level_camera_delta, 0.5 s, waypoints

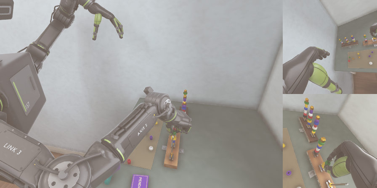R 117 442 507, -6 98 17, 92 -1 40, 5, tips 15 32 125, 15 60 126, 7 44 70, -10 40 62, -21 39 56. L -153 105 758, 0 100 0, -97 0 -24, 96, tips 15 12 123, 21 -106 124, 4 -106 125, -13 -107 122, -28 -104 102. Base. Camera 544, -2 47 88, 100 4 0

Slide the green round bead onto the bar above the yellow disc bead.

R501514500500500500504t500497500i500503500m500500501r500500500l500500500 L500500500500500500500 B500500500
